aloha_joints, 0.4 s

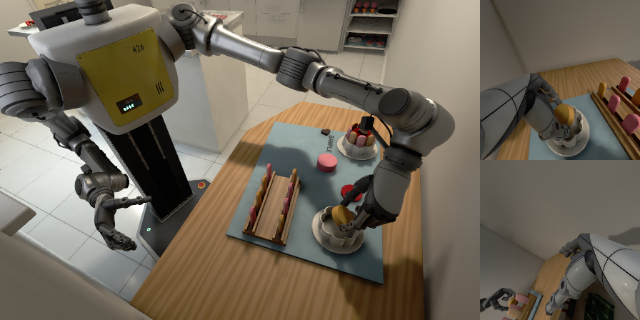R joints -49 0 -16 135 -42 2 130, 357 -225 906, 81 59 4, 59 -81 -6, 104, tips 9 -10 133, 25 112 135, 7 113 135, -11 113 131. L joints 70 29 -39 54 99 -81 -23, 749 84 939, -37 -20 -91, -46 89 -1, 30, tips 13 -17 134, 17 -79 135, 7 -47 74, -11 -45 65. Torso joints 680. Base. Camera 796 -245 1420, -52 46 -72, 73 67 -9
[1.222, 0.504, -0.684, 0.949, 1.719, -1.420, -0.408, 0.29, 0.013, -0.017, 0.134, 0.017, -0.079, 0.135, 0.007, -0.047, 0.074, -0.011, -0.045, 0.065, -0.862, -0.006, -0.282, 2.358, -0.737, 0.029, 2.264, 1.00, 0.009, -0.010, 0.133, 0.025, 0.112, 0.135, 0.007, 0.113, 0.135, -0.011, 0.113, 0.131, 0.680, 0.000, 0.000, 0.000]

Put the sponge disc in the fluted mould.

[1.207, 0.503, -0.685, 0.952, 1.712, -1.407, -0.408, 0.15, 0.011, -0.021, 0.134, 0.017, -0.075, 0.134, 0.007, -0.047, 0.074, -0.011, -0.045, 0.065, -0.862, -0.006, -0.282, 2.358, -0.738, 0.029, 2.264, 1.00, 0.009, -0.010, 0.133, 0.025, 0.112, 0.135, 0.007, 0.113, 0.135, -0.011, 0.113, 0.131, 0.680, 0.000, 0.000, 0.000]
